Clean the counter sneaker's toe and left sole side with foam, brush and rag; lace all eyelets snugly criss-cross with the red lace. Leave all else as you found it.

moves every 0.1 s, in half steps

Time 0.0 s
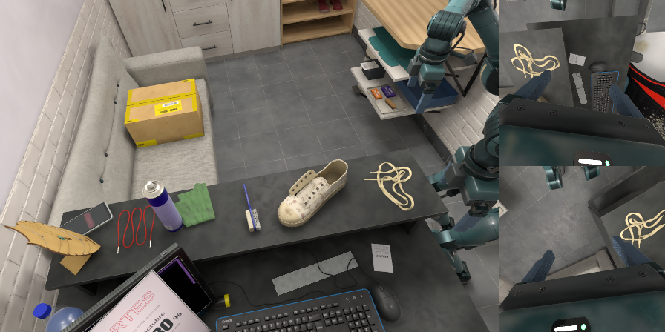C552 R606658429500600500487500401110e651617487 L596655337499600500488500401110e662623312

hold
R500498500 L500498500
R500490500e500490500 L500490500e500490500
R500478500e500478500 L500478500e500478500
R500468500e500466500 L500468500e500468500
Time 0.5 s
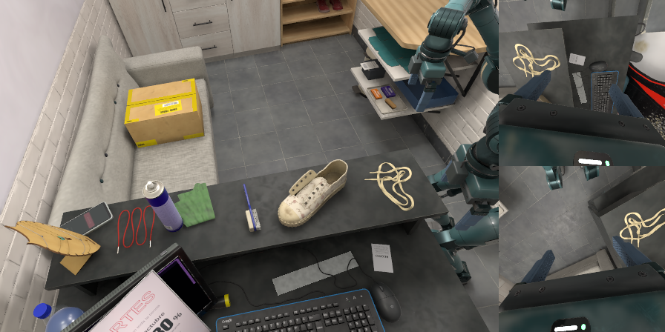C552 R606656429500600500487500401110e651615487 L596653337499600501488500401110e662620312

R500460500e500460500 L500460500e500460500
R500454500e499458498 L500454500e499456503
R500448500e501458497 L500448500e501454504
R500452500e501458497 L500452500e499456503
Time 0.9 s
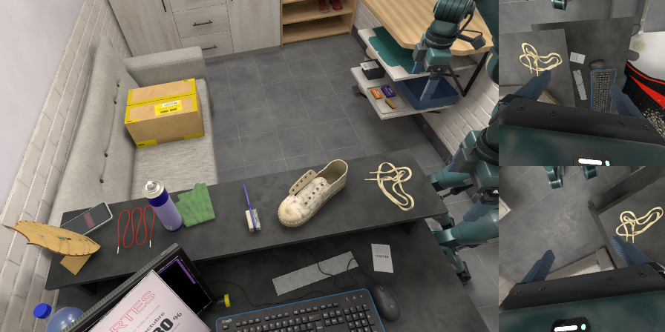C552 R606646429500600500487500401110e652606487 L595642337499600500488500401110e662611312

R502458499e500458500 L500458500e500460500
R500460500e500458500 L500462500e499460498
R500458500e500458500 L500460500e500458500
R500462500e500460500 L500462500e500460500
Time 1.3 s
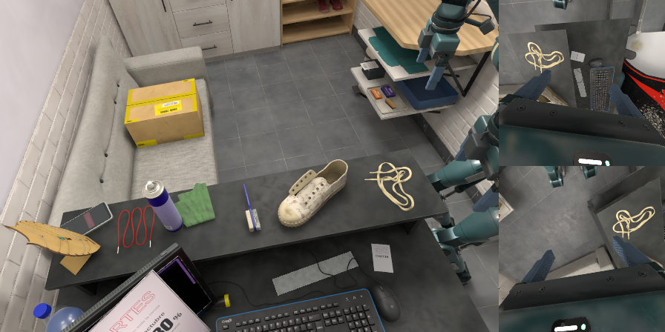C552 R606636429500600500487500401110e652597487 L596633337499600500488500401110e662602312

R500460500e500460500 L500458500e500460500
R500460500e500460500 L500460500e500460500
R500458500e500458500 L500458500e500458500
R500462500e500458500 L500460500e502460499
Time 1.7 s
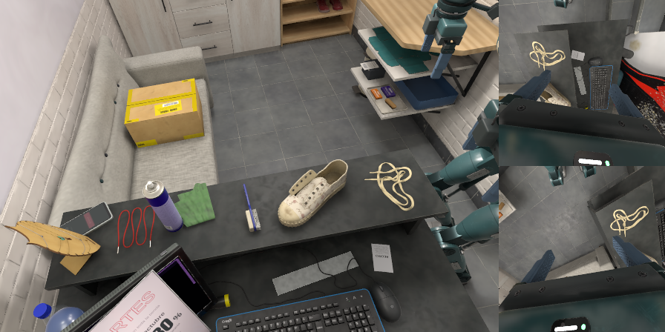C552 R606628429500600500487500401110e652588487 L596624337499600500488500401110e662593312

R500460500e500460500 L500460500e500460500
R500462500e498462501 L500464500e500462500
R500462500e500460500 L500462500e500460500
R500462500e500460500 L500460500e500460500
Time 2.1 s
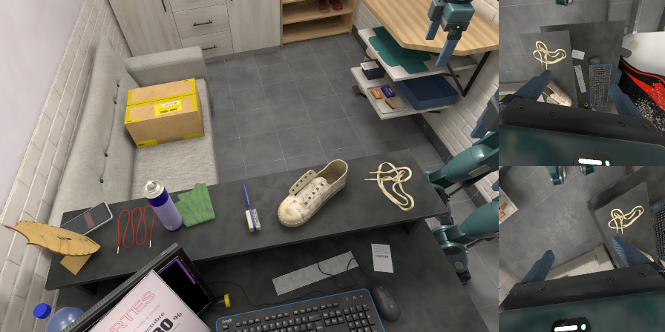C552 R606619429500600500487500401110e652579487 L596616337499600500488500401110e662584312

R500458500e500460500 L500458500e500460500
R500458500e500460500 L500458500e500460500
R500462500e500460500 L500462500e500460500
R500462500e500460500 L500462500e500460500
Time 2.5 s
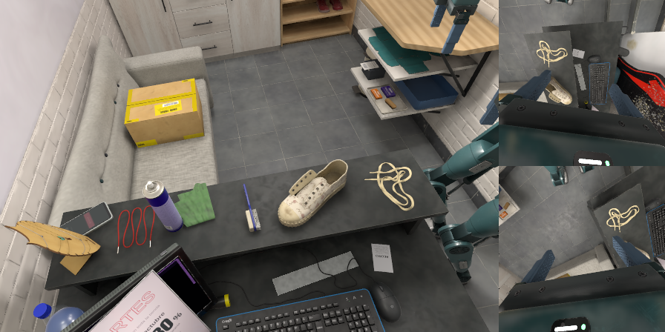C552 R606610429500600500487500401110e652571487 L596607337499600500488500401110e662576312

R500462500e500460500 L500462500e501460497
R500466500e499460503 L500468500e499462496
R500476500e498468504 L500478500e501470494
Re499482503 L500488500e501484497
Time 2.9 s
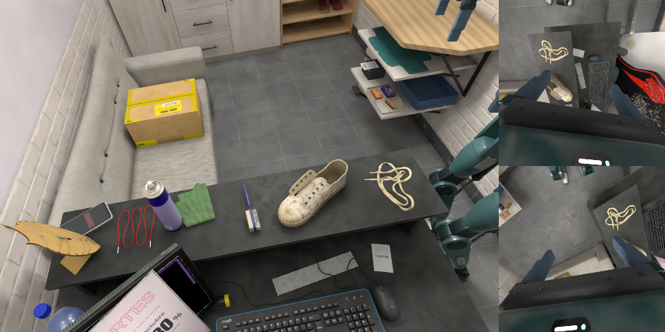C552 R606604429500600500487500401110e651562487 L596601337499600500488500401110e662568312

R500498500
hold
hold
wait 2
B500499500
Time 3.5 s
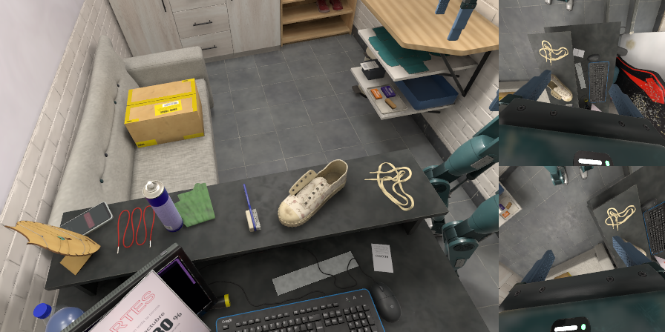C552 R606603429500600500487500401110e652562487 L596600337499600500488500401110e662567312

B501497502
B503493504
B504489506
B505485508
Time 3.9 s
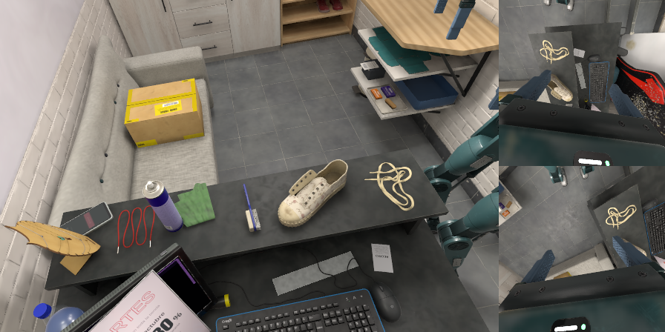C552 R606603430500600500488500401110e650562489 L596600339499600501489501401110e663567314

B507482510
B508479512
B509476513
R498500501 B510473515
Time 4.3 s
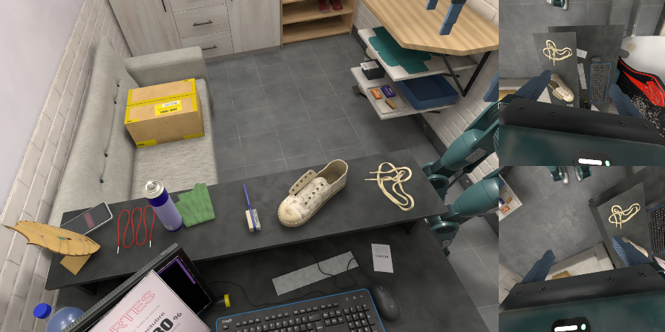C552 R603603436500600500492500400110e646562496 L596600344499600501492501400110e664567322

B511471516
B512468518
B513466519
B513465519
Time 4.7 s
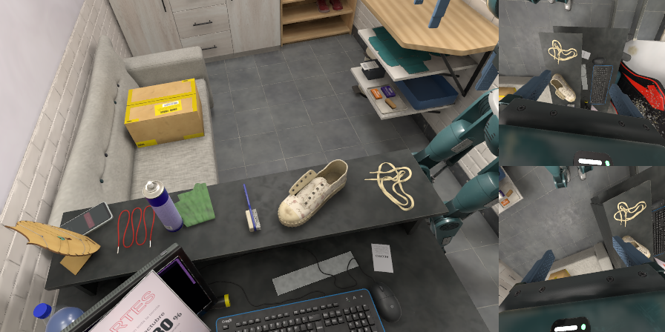C552 R599603445500600500497500400110e638562507 L597600352499600500498500400110e666567333

B514464520
B514463521
B515461522
B515461521
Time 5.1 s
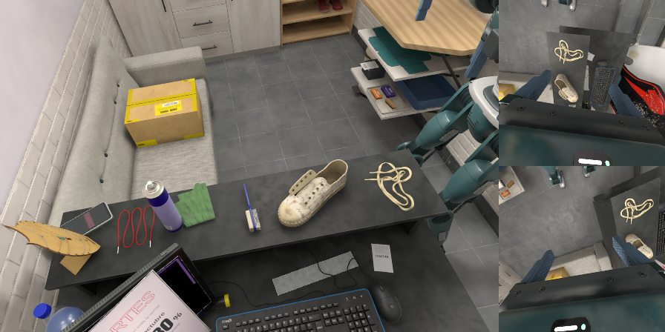C552 R593603454500600500503500400110e628562519 L597600362499600500504500400110e667567348

B515462521
B514462521
B514462521
B514464520
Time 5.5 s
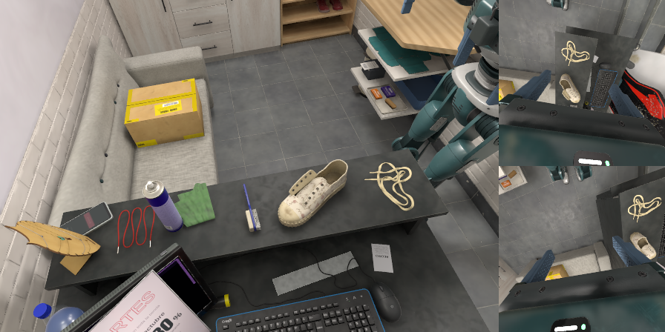C552 R587603464500600500510500400110e618562531 L597600373499600500510500401110e667567362

L500500500 B514466519
B513467519
B511469517
B510471516
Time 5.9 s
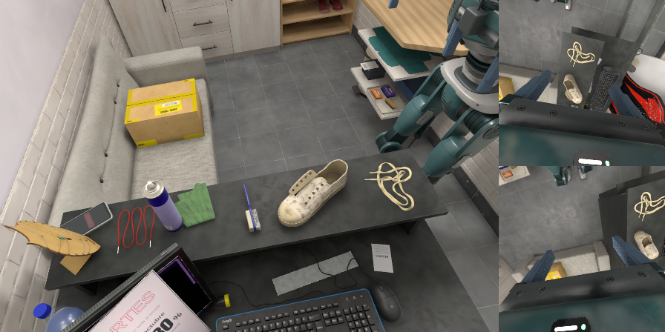C552 R580603472500600500515500401110e608562541 L595600381499600500516500401110e667567375

B510474514
B509477513
B507481511
B506484509
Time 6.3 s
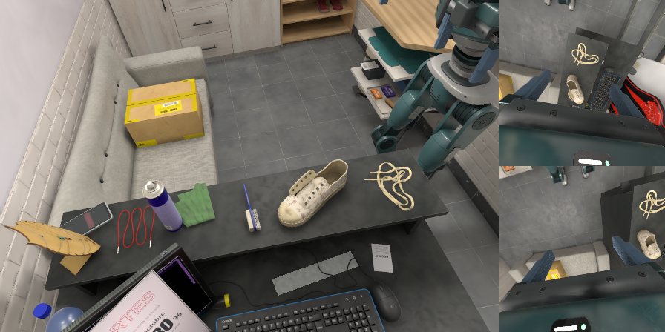C552 R576603477500600500519500402110e601562547 L594600387499600500519500402110e666567384

B505487507
B503491505
B502495503
B501498502
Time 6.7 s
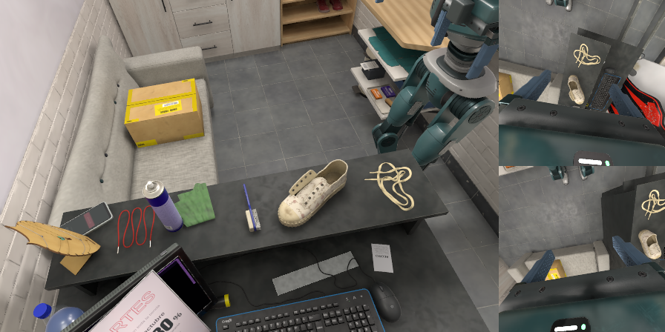C552 R574603480500600500521500402110e598562550 L594600390499600500521500402110e666567388

B503497504
B508495509
B514491515
B519488521
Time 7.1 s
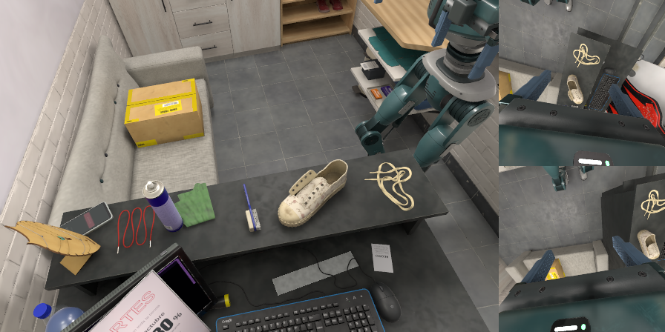C552 R572603479500600500523500403110e593562549 L594600389499600500523500403110e665567389

B524485527
B529482533
B534479538
B538476543
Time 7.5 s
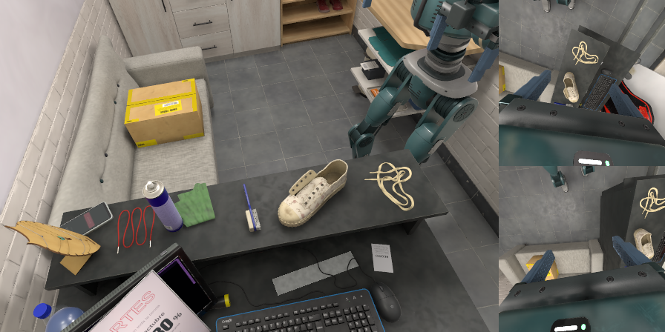C552 R561603473500600500532500405110e575562546 L592600387499600500533500406110e663567393

B542474547
B546472551
B550471555
B553469559
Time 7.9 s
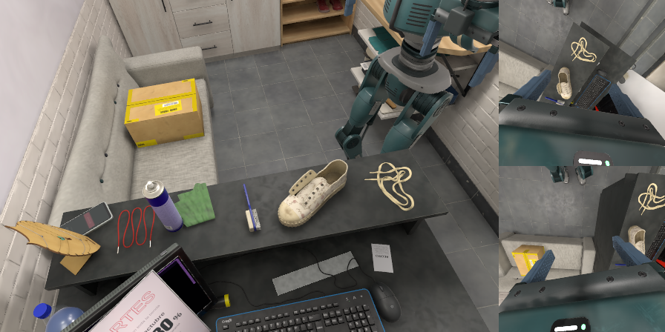C552 R545603464500600500547500411110e548562537 L589600383499600500547500412110e658567400

B556468561
B557467563
B559466566
B560465567
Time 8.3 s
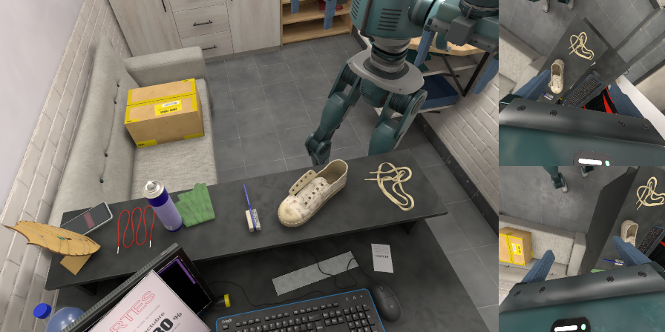C552 R529603450500600500561500420110e517562520 L586600377499600500561500421110e651567406

B561465567
B562465568
B561465567
B560465566
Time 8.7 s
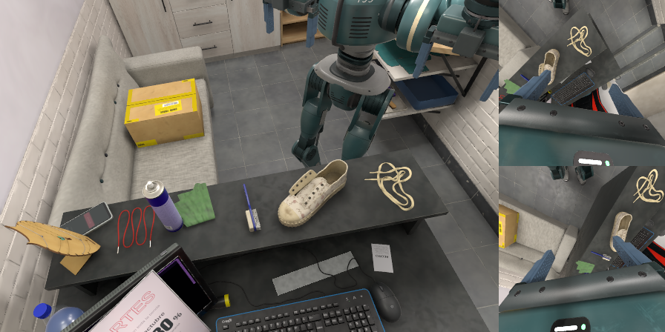C552 R514603429500600500575500434110e488562496 L584600370499600500576500435110e642567412

B559466565
B557467563
B554468561
B551470557
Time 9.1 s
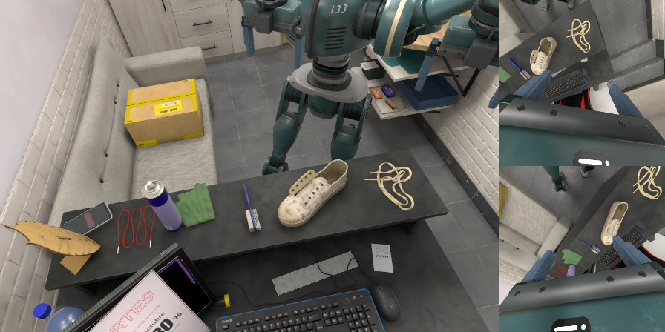C552 R503603408500600500587500450110e465562469 L584600363499600500587500451110e632567415

B547472553
B544474549
B540476544
B536478540
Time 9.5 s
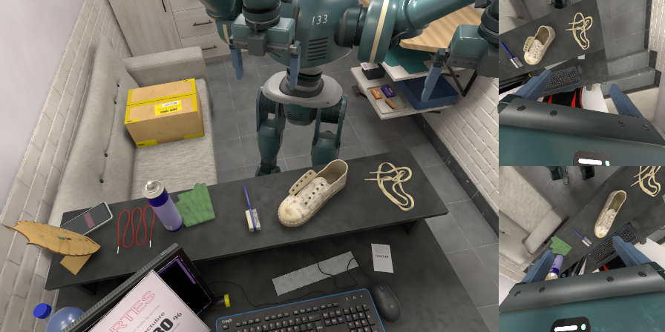C552 R498603389500600500593500464110e451562444 L585600357499600499594500465110e625567416

B531481535
B526484530
B520487523
B515490517
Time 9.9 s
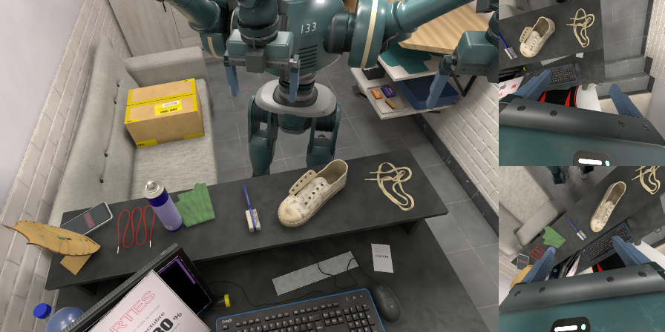C552 R497603377500600500597500474110e445562428 L586600354499600499597500475110e620567417

B510493512
B505496506
hold
hold
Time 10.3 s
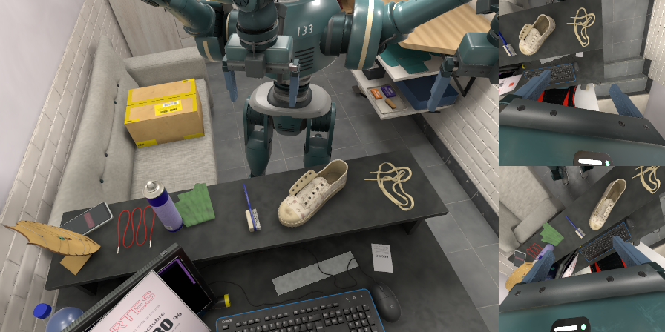C552 R496603373500600500597500477110e443562424 L586600353499600499597500477110e619567417

hold
hold
hold
hold
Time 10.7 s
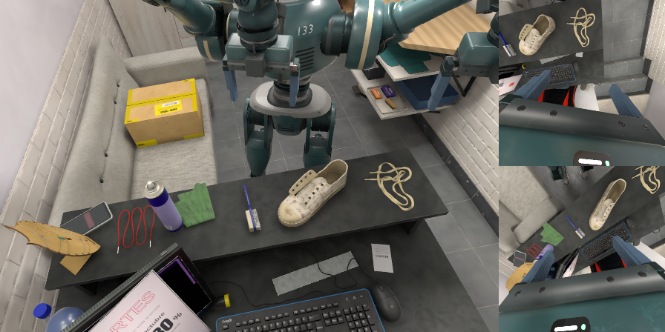C552 R496603373500600500597500477110e443562425 L586600353499600499597500477110e619567417

L500500500
L501504497498500501500
L501506494494500502500
L500510493492500503500e507500510
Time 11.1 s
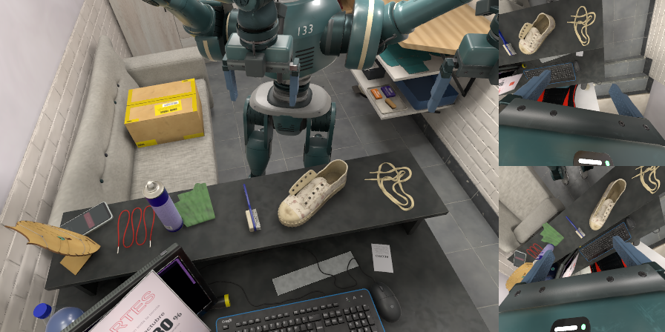C552 R496603373500600500597500477110e443562425 L586600353499600498597501477110e620568417

L500512490491500504500e508500512
L499514488489502505500e509502513
L498516487486502505500e512506514
L497520485485502506500e515506514
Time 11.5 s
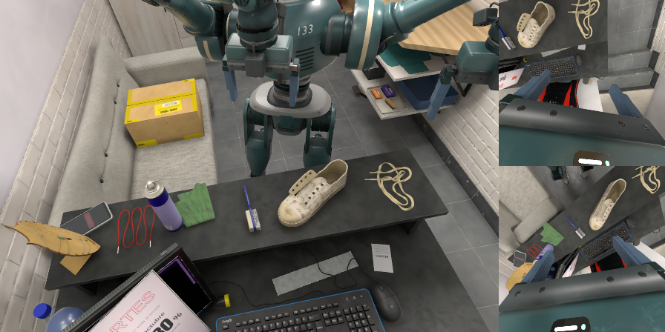C552 R496603373500600500597500477110e443562425 L586604350496599489597502476110e622568420

L496522483483502507500e517506517
L495524482481504508500e518508519
L494526480480504509500e519512521
L492526478476506512500e522514524
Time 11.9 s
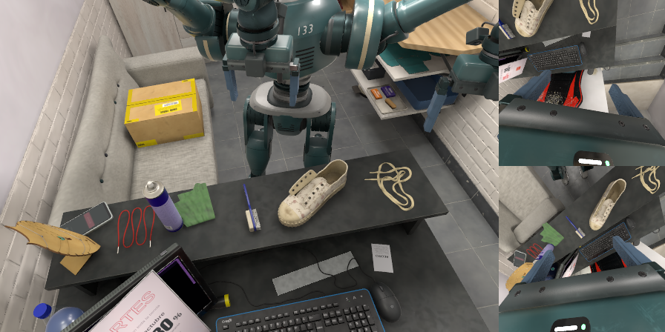C552 R496603373500600500597500477110e443562425 L585609346489596476596504473110e625570424

L491528480475508513500e524518525
L489530481472510512500e525520526
L488530479471512511500e527524525
L487530477467516508500e529530524
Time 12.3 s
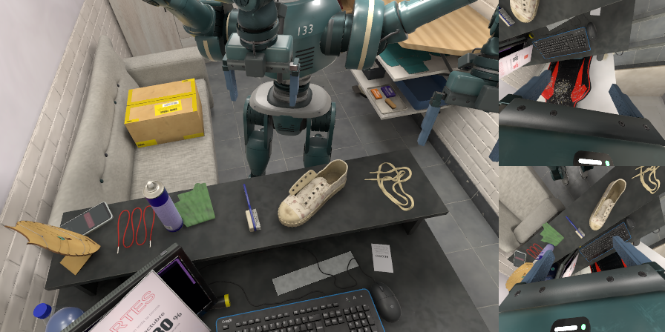C552 R496603373500600500597500477110e443562425 L582614342480590461594507467110e631574429

L490532475462522505500e532536524
L495534475454530497500e534546525
L498534472446538486500e535554522
L498534472444544475500e532560514
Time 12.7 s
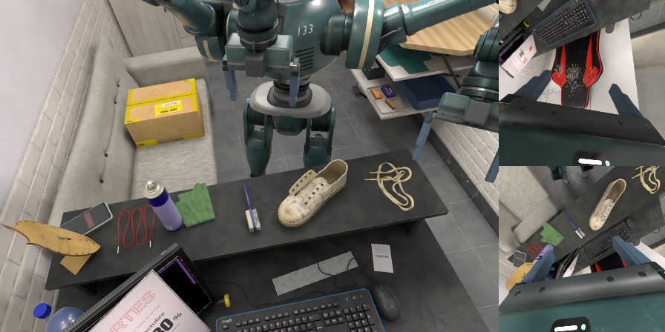C552 R496603373500600500597500477110e443562425 L580622336468571437583490446110e638584434

L495530475444546465500
L491528480444546458500e521554502
L484524484444546454500e519556499
L472520488444548451500e515556494
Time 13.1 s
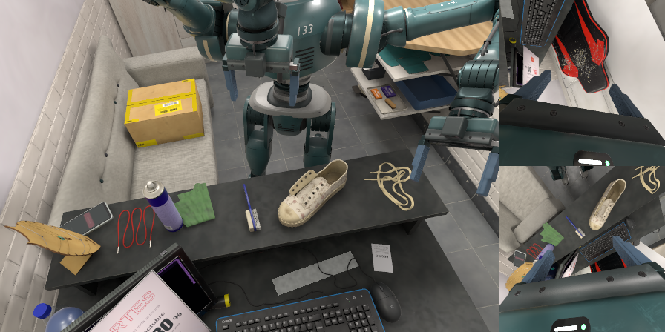C552 R496603373500600500597500477110e443562425 L578628332462554424557449435110e643596435

L459516494443548449500e510552490
L447512500437550448500e509554489
L432504511433552449500e508556487
L418494523429554450500e502550482
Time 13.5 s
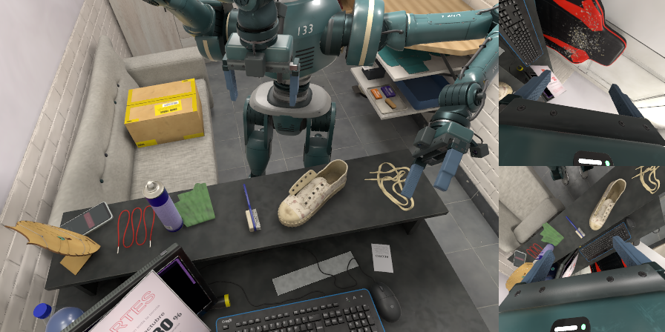C552 R496603373500600500597500477110e443561425 L568631331449533421509410457110e645608432

L407484535423556451500e500546478
L402476548418556455500
L398470563413556458500
L398470578408558462500
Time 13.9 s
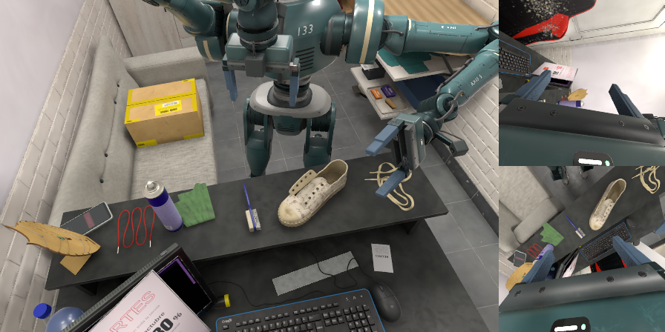C552 R496603373500600500597500477110e443562425 L545626342423507437468410529110e644618427

L401472593403558462500
L408480605400558465500e491526470
L419492615400560467500e487518467
L431506618399560470500e487516467
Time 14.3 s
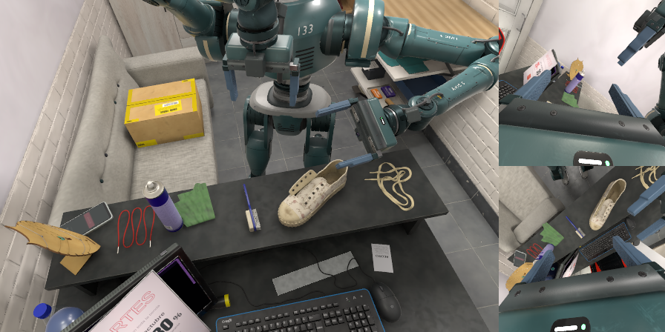C552 R496603373500600500597500477110e443562425 L526621365403496476478466592110e642624421

L447526617400560472500e483512465
L463540611403560472500
L477554601407560474500
L490568587410560475500e481506465
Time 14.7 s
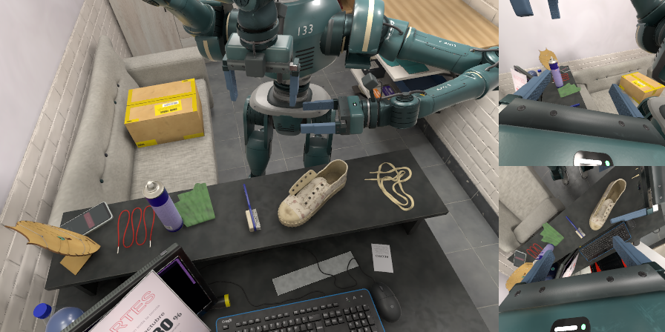C552 R496603373500600500597500477110e443562425 L517628387401510513516531594110e638627414

L501576572412558475500e482496466
L514580556417558475500e483492468
L523580537423556473500e480494468
L531578520427554472500e481492469
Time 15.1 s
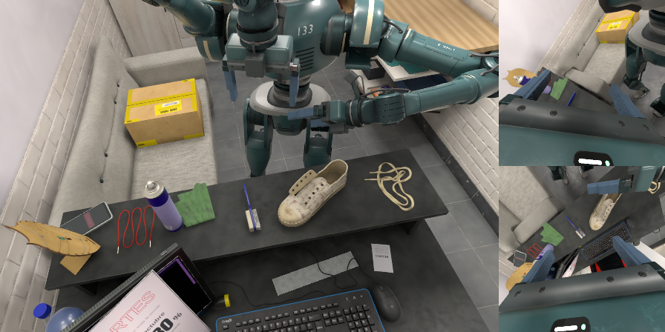C552 R496603373500600500597500477110e443562425 L520647402421548538560572534110e634626407

L536572507433552473500e481492472
L539566493437550473500e485490474
L541556482443546474500e480486475
L541548472447544473500e484486477
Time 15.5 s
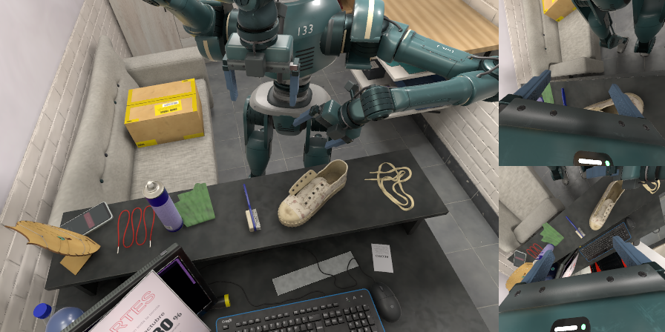C552 R496603373500600500597500477110e443562425 L528661400447579531575561475110e630623401

L540538467452540473500e482488478
L540530463457536474500e485488481
L535522463463530475500e489488484
L533514463467526477500e491488487
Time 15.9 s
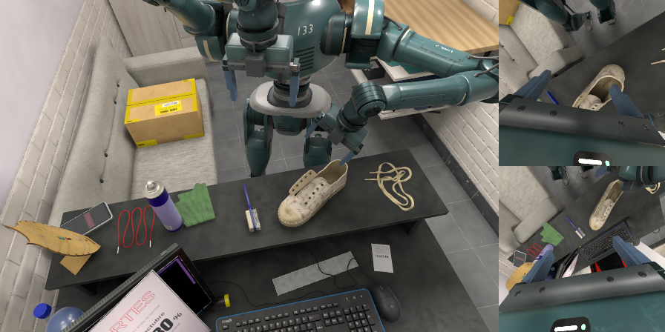C552 R496603373500600500597500477110e443562425 L536668392470594514572532439110e627621397

L528510466471524479500e488486486
L524506468475520481500
L519502472480516485500
L516500477484514487500
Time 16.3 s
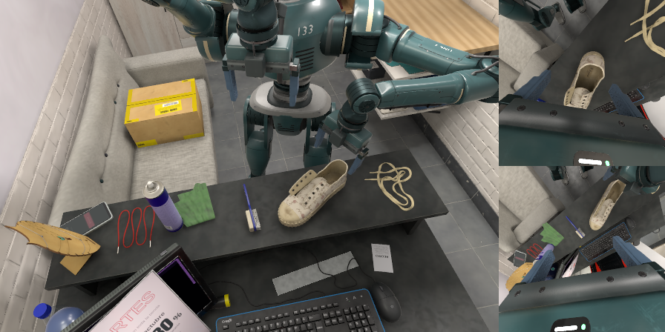C552 R496603373500600500597500477110e443562425 L541670385484599498564509424110e625619395

L512500482488510489500
L509498489493506493500
L505498494
L501500497497500499500
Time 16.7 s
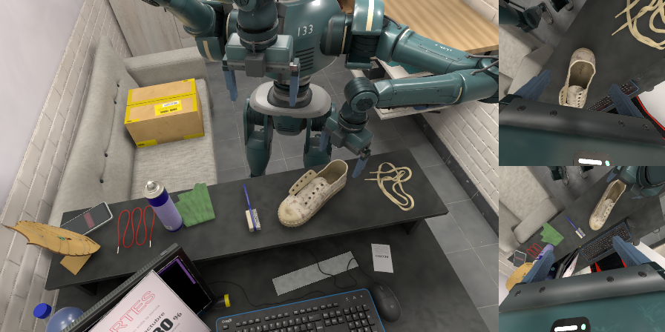C552 R496603373500600500597500477110e443562425 L543669383490599493560501420110e624618394

hold
hold
R478500493500504500460 L496518498496500505482
R451500485500510500460 L491540494492500510500
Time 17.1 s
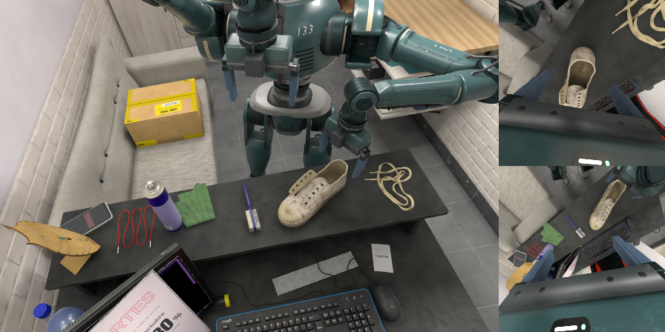C552 R496603373500600500597500477110e442562425 L543670382489599491560500420110e625619395

R424502478500516500460 L487560492489500515500
R409506473500520500460 L483568490486502519500
R402514471500522500460e449510511 L485562493486502519500
R402524471500522500460e452512511 L490548492489500515500
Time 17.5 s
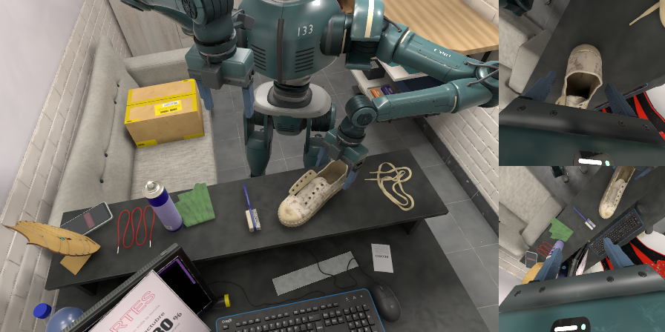C552 R477604367500600500593500463073e432564426 L540684380476595482559500420092e628625399

R405534471500520500460e451518507 L493536493489500512500
R409544473500520500460e455524505 L493528493491500511500
R409548473500520500460 L494524495491500511500
R409546473500520500460 L495522496492500510460
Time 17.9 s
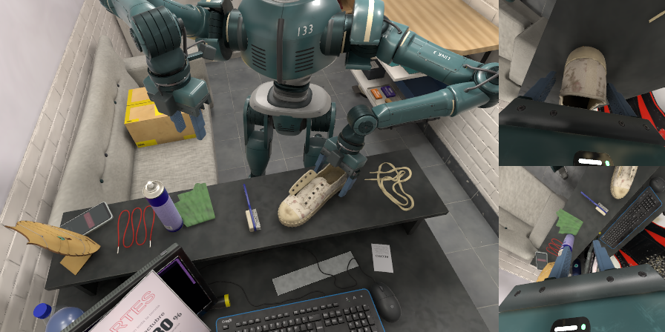C552 R459612362500600500587500450042e422569428 L538690379468592477559500420092e630628402

R409546473499520503463 L496512498495500506460
R410546472499520503500 L499504498497500502460
R411546474500520500500 L500500500500500500460
R420542475500518500500e479524498 L500500500500500500460
